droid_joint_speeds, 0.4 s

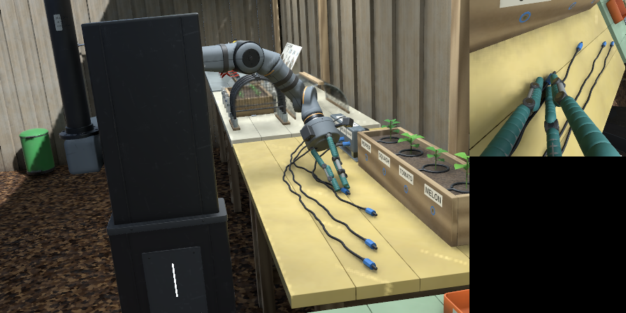R joints -13 88 85 53 144 -71 59, 135 -466 21, -69 -16 -70, -69 -15 71, 18. Torso joints 789. Base. Camera -1218 -91 526, 96 -6 -28, -9 -99 -9

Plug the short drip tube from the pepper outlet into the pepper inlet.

[-0.04, 0.05, 0.01, -0.04, 0.01, -0.01, -0.02, 1.00, 0.000, 0.000, 0.000, 0.000]
